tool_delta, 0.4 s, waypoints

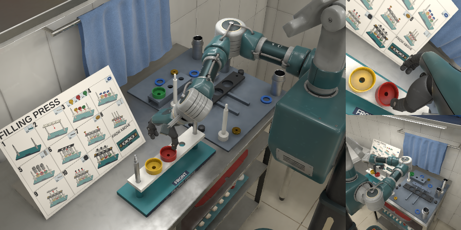R -38 895 846, 0 100 1, -76 0 65, 64, tips 15 8 124, 24 86 125, 6 87 126, -10 40 66, -21 39 59. Base. Camera 1036, -1 68 73, 100 1 0

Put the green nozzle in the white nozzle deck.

R421640453500500475501t500500500i500500500m500500500r500500500l500500500 B500500500
